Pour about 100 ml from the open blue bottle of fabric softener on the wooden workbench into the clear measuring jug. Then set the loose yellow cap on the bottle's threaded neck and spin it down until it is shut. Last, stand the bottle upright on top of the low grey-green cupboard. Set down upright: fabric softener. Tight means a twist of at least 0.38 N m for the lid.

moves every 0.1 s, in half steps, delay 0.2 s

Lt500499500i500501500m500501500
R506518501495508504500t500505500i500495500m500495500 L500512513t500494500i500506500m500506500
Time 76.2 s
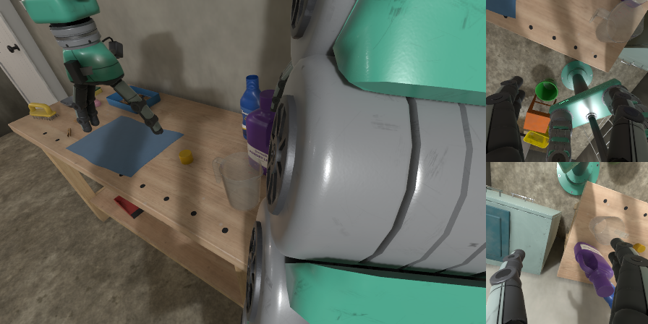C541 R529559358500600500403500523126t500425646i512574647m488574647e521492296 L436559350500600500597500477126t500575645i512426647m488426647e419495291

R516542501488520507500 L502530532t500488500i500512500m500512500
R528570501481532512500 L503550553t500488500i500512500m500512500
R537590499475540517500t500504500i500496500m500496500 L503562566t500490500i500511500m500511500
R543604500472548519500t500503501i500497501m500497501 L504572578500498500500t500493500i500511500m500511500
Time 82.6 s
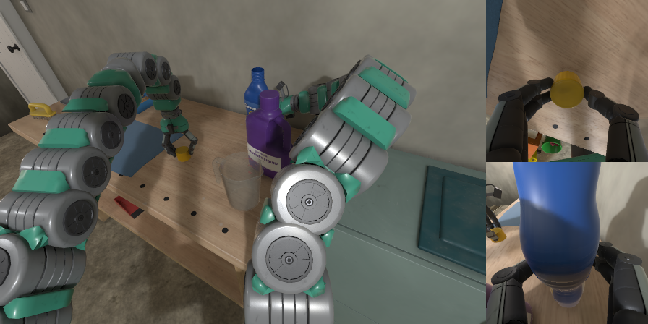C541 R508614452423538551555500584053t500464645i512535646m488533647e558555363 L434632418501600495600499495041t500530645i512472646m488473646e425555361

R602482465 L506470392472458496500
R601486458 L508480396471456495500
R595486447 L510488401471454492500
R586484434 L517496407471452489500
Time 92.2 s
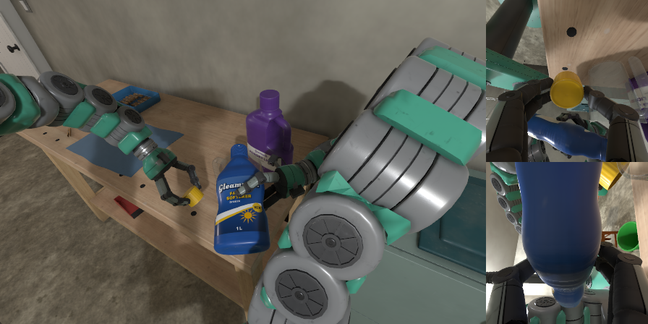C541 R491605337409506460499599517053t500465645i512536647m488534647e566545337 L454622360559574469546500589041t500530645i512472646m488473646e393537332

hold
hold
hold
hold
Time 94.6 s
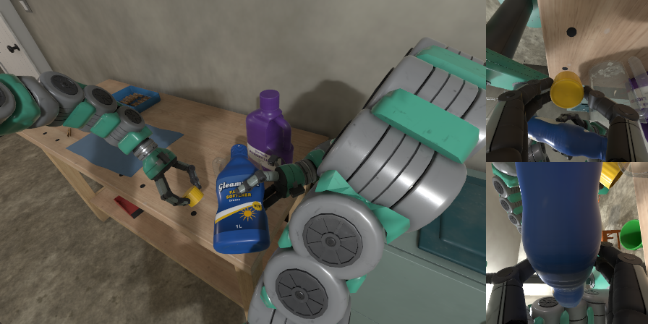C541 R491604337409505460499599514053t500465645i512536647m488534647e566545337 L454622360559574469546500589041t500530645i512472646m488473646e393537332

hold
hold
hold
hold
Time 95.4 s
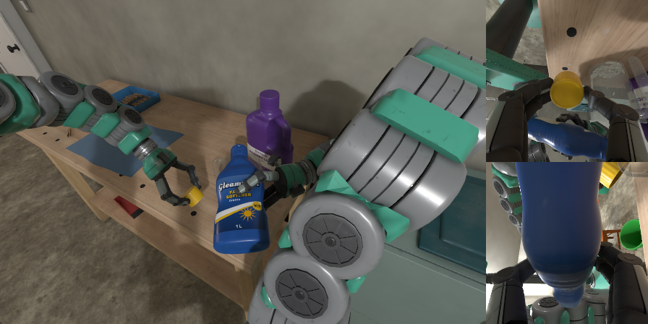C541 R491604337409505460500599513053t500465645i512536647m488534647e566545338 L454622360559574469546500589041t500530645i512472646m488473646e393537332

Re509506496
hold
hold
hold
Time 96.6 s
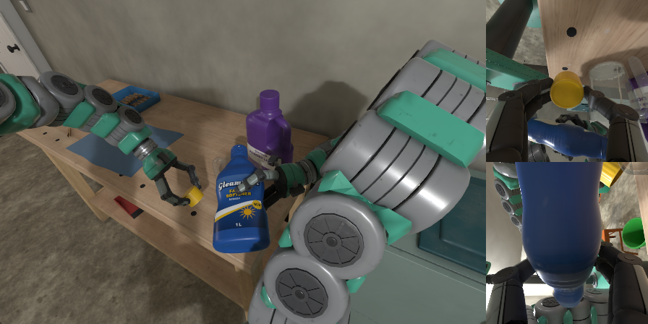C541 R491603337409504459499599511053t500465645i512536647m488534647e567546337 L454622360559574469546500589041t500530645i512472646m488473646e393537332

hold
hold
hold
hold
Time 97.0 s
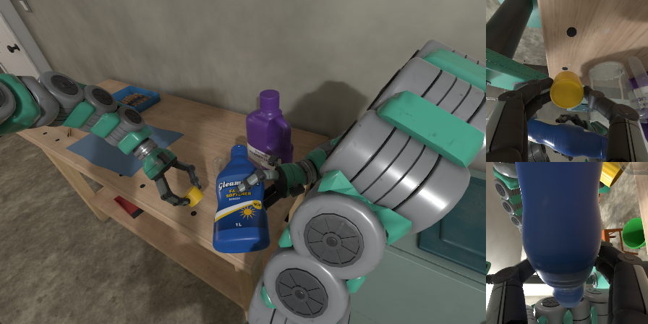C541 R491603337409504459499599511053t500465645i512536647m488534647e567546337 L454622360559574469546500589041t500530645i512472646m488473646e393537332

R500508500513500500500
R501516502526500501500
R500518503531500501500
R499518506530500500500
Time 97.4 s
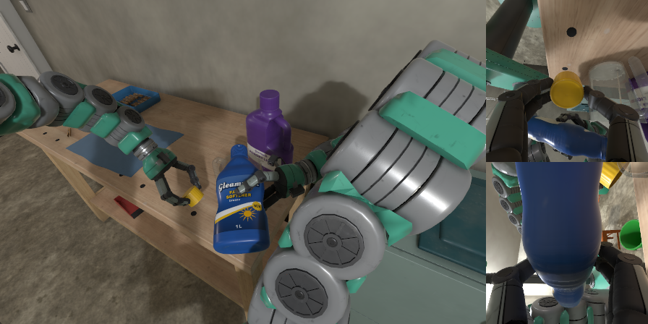C541 R491605337409506460499599517053t500465645i512536647m488534647e567546336 L454622360559574469546500589041t500530645i512472646m488473646e393537332

R501514504523500500500
R500508503516500501500
hold
R501500502503500500500
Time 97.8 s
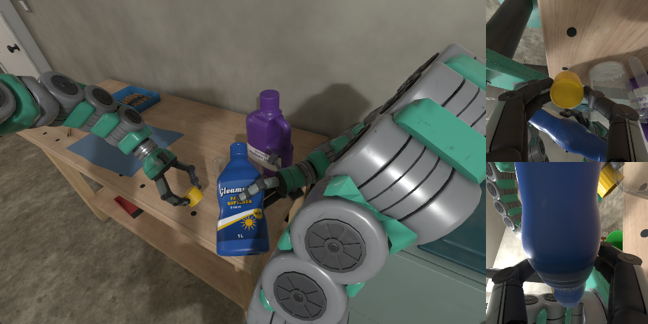C541 R491608338409513461499594535053t500465645i512536647m488534647e569547334 L454622360559574469546500589041t500530645i512472646m488473646e393537332

R501498502
hold
hold
hold
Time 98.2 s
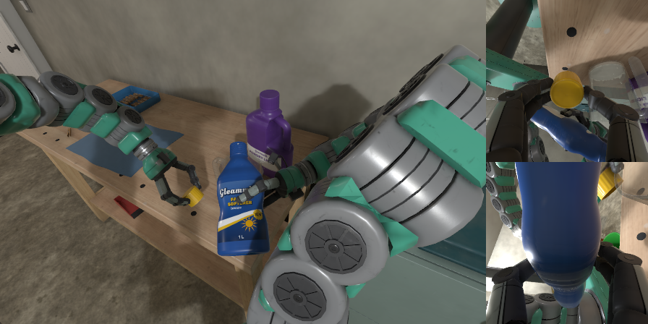C541 R491609339409514462498592538053t500465645i512536647m488534647e569547333 L454622360559574469546500589041t500530645i512472646m488473646e393537332

hold
hold
hold
hold
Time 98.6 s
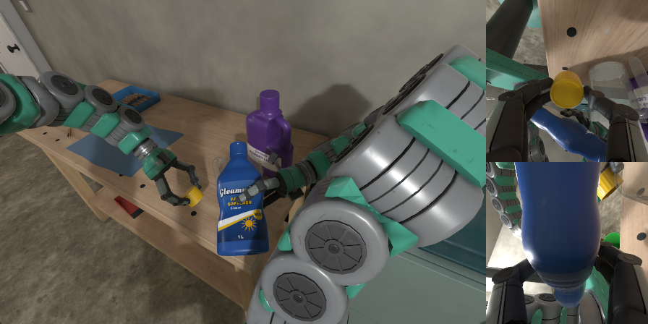C541 R491609339409514462498592538053t500465645i512536647m488534647e569547333 L454622360559574469546500589041t500530645i512472646m488473646e393537332

hold
hold
hold
hold
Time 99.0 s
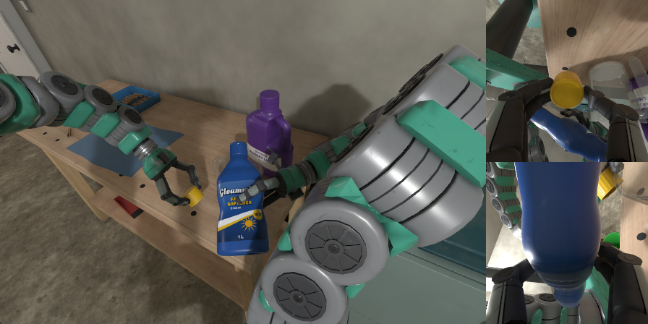C541 R491609339409514462498592538053t500465645i512536647m488534647e569547333 L454622360559574469546500589041t500530645i512472646m488473646e393537332

hold
hold
hold
hold
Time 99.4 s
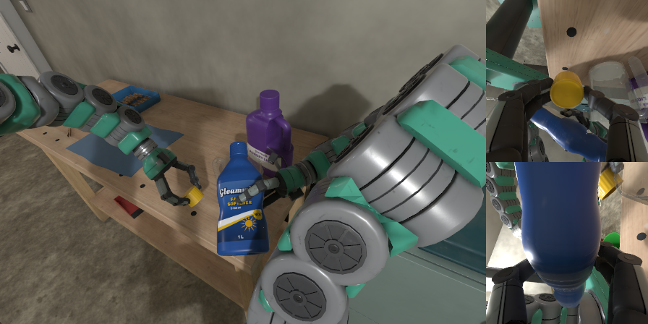C541 R491609339409514462498592538053t500465645i512536647m488534647e569547333 L454622360559574469546500589041t500530645i512472646m488473646e393537332

R500494497490500500500
R501488494482500499500
R501484494476500498500
R499480496474500499500
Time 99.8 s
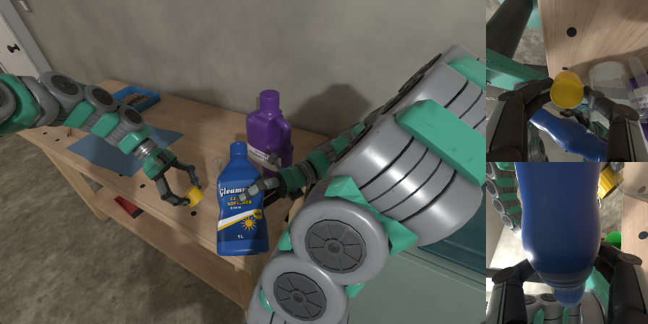C541 R491608338409513461499594535053t500465645i512536647m488534647e569547333 L454622360559574469546500589041t500530645i512472646m488473646e393537332

R500482497474500499500
R500484500480500500500
R500490500484500499500
R500492500487500500500
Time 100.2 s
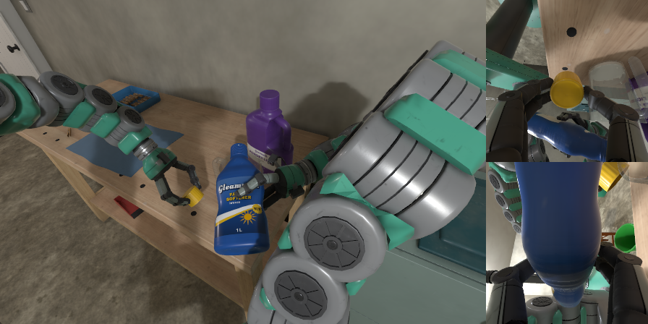C541 R491605337409507460500598519053t500465645i512536647m488534647e567546335 L454622360559574469546500589041t500530645i512472646m488473646e393537332

R500492500490500500500
R500492500493500500500
R500494500496500501500
hold
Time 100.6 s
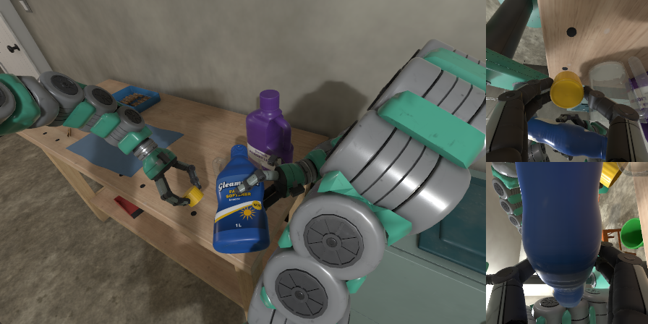C541 R491603338409505459500599511053t500465645i512536647m488534647e567546337 L454622360559574469546500589041t500530645i512472646m488473646e393537332

hold
hold
hold
hold
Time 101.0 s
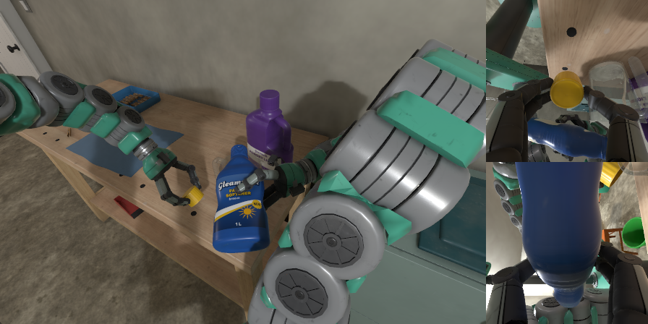C541 R491603338409504459500599510053t500465645i512536647m488534647e567546337 L454622360559574469546500589041t500530645i512472646m488473646e393537332

hold
hold
hold
hold
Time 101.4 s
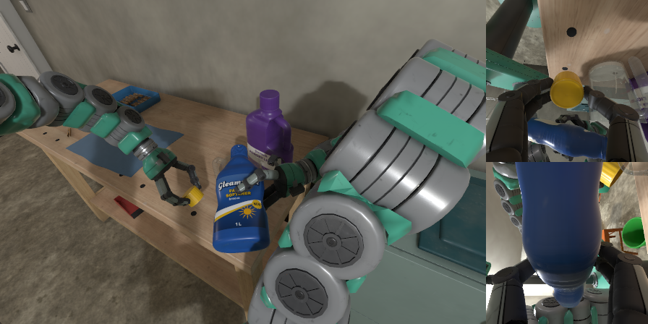C541 R491603338409504459500599510053t500465645i512536647m488534647e567546337 L454622360559574469546500589041t500530645i512472646m488473646e393537332

hold
R500508500513500500500
R500516500526500501500
R501520502531500501500
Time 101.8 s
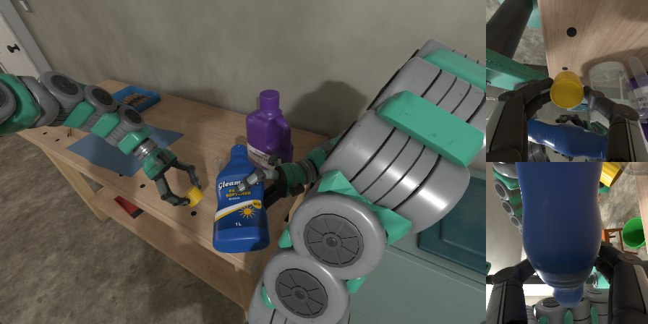C541 R491603338409504459500599511053t500465645i512536647m488534647e567546337 L454622360559574469546500589041t500530645i512472646m488473646e393537332

R501518504528500501500
R501514504523500500500
R500508503518500501500
R500502503
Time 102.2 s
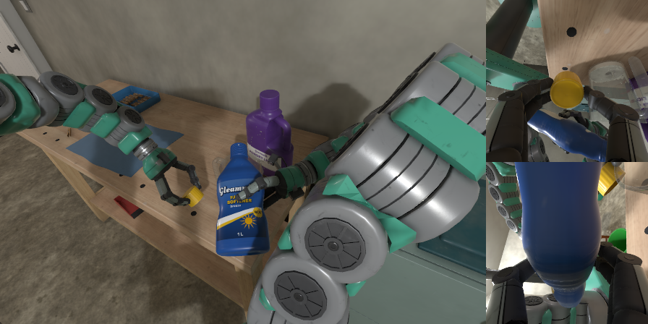C541 R491608338409512461499595531053t500465645i512536647m488534647e568547334 L454622360559574469546500589041t500530645i512472646m488473646e393537332

hold
hold
hold
hold
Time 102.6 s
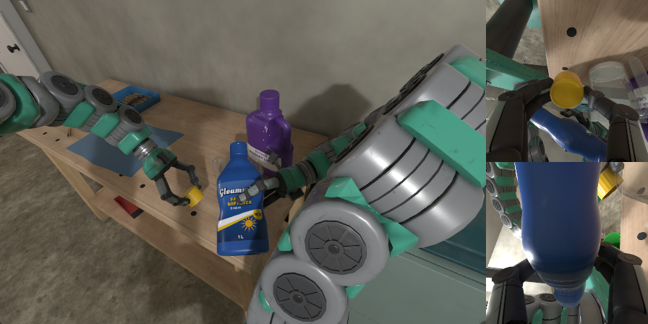C541 R491609339409514462499593538053t500465645i512536647m488534647e569547333 L454622360559574469546500589041t500530645i512472646m488473646e393537332

hold
hold
hold
hold
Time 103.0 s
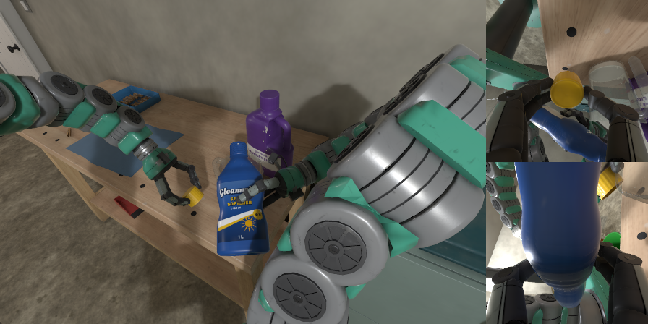C541 R491609339409514462499593538053t500465645i512536647m488534647e569547333 L454622360559574469546500589041t500530645i512472646m488473646e393537332

hold
hold
hold
hold
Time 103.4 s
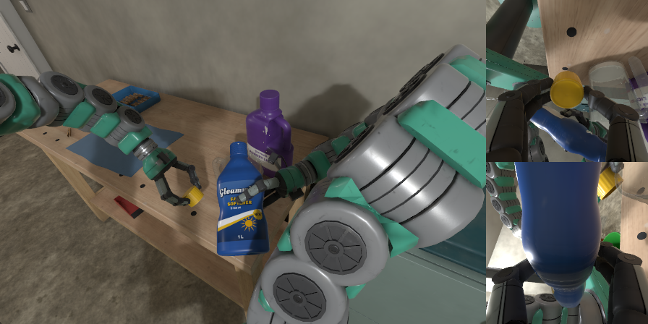C541 R491609339409514462499593538053t500465645i512536647m488534647e569547333 L454622360559574469546500589041t500530645i512472646m488473646e393537332

hold
hold
R501504504508500501500 L501480482504508505500
R500508510518500501500 L505460461509518511500
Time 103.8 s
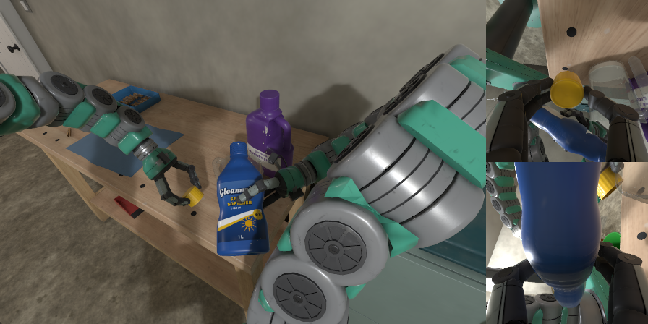C541 R491609339409514462499593538053t500465645i512536647m488534647e569547333 L454622360559574469546500589041t500530645i512472646m488473646e393537332

R497512510528498501500 L506440442512524516500
R494512505532494503500 L508430431513528517500
R488510491532486503500 L509420423515532519500
R483506478532480503500 L509414420516536521500
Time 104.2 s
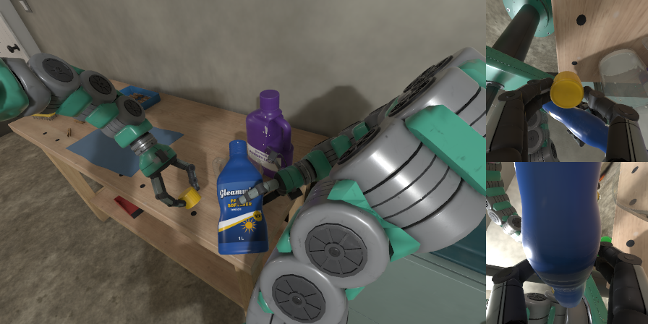C541 R491611340409520464498586552053t500465645i512536647m488534647e570547331 L454614352549581467557499582041t500530645i512472646m488473646e398528326

R475502461530472503500t500530490m500473493 L510410417519536521500
R468498449525466503500 L510412417519536518500
R465496441522462503500 L510414417521536517500e541436388
R465496438522460503500 L510414417522536516500
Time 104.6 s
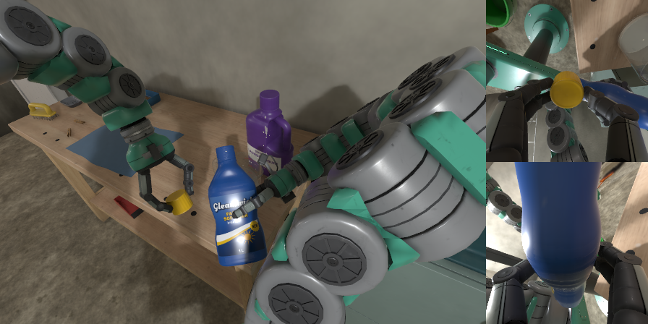C541 R487613334415527454486571568053t500465645i512536647m488534647e566546331 L455597335529591469575499566041t500530645i512472646m488473646e410511306

R466496443521460504500 L510414414523536513500
R468498449519460505500 L510414414523536513500
R471500462519460508500 L511414416524536512500
R474502469520460513500 L510416417523536510500e508468383
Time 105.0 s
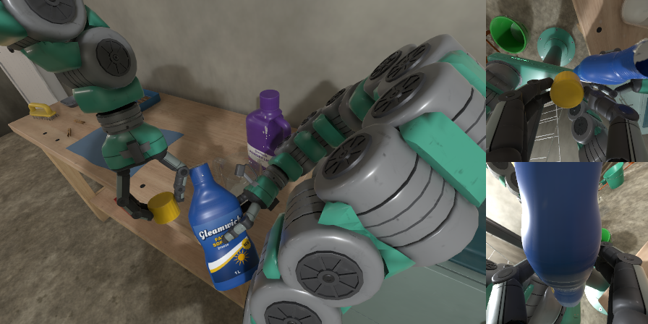C541 R480613322430534437464559572053t500465645i512536647m488534647e556542333 L457580318512597480589498545041t500530645i512472646m488473646e417499282

R474502479518462517500 L507426427520532507500
R475502484515462519500 L507440440516526505500
R477504487513460517500 L503456455511518504500
R477504487513460517500 L503474470505512504500
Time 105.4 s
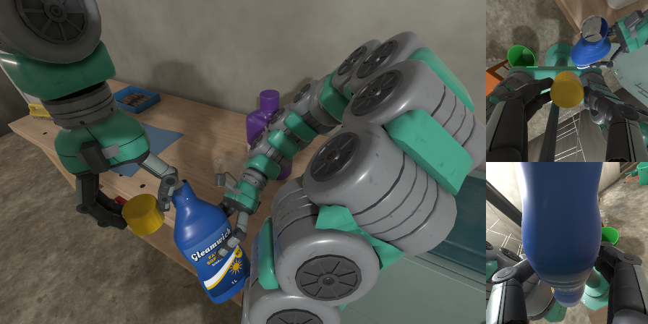C541 R475613315446537424439544566053t500465645i512536647m488534647e545541338 L458564302502600496597499523041t500530645i512472646m488473646e420492257

R475502484512462519500 L502486486
R473502481511462521500 L502494496500502500500
R469502479509462521500
R465502477507460522500
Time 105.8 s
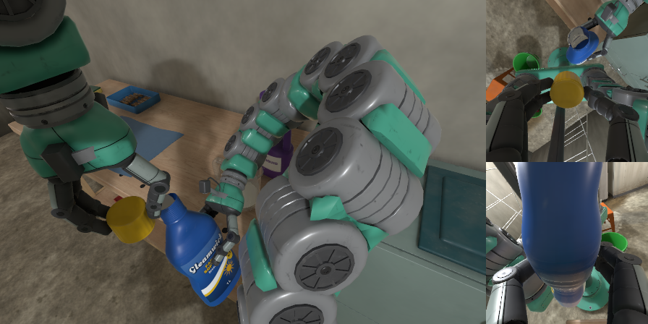C541 R470615312464539415418529549053t500465645i512536647m488534647e534543346 L458559297500600500599500516041t500530645i512472646m488473646e420491248

R461500475503460523500
R461502472500462523500
R463502471499466521500
R468500474499472518500
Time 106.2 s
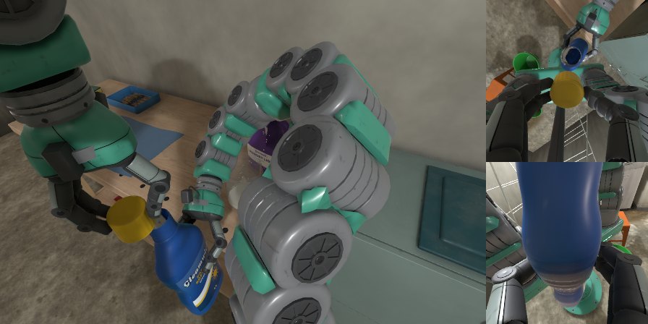C541 R463615307483538409404513524053t500465645i512536647m488534647e521545352 L459559297500600500599500516041t500530645i512472646m488473646e420491248

R477498483500480513500
R486498488500486507500
R494498495501492504500
hold
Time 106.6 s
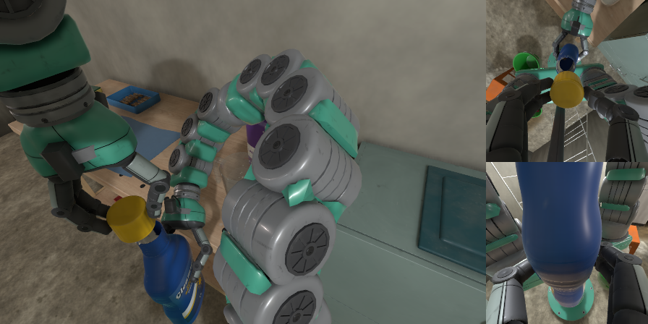C541 R458616302496537407400501505053t500465645i512536647m488534647e507548355 L459559297500600500599500516041t500530645i512472646m488473646e420491248

hold
hold
Le491500504
Le480498513
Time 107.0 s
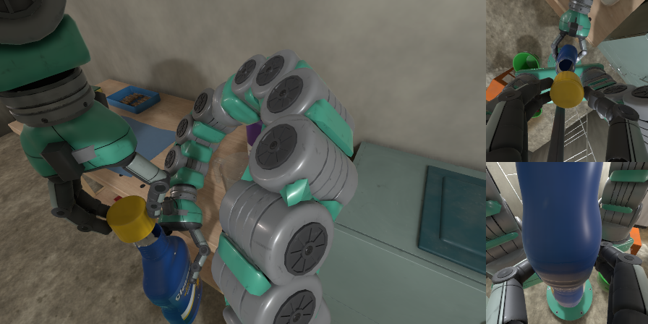C541 R457616302497537407400500503053t500465645i512536647m488534647e505548355 L459559297500600500599500516041t500530645i512472646m488473646e420491248

Le473498521
Le474500522
Le474500522
Le475502524
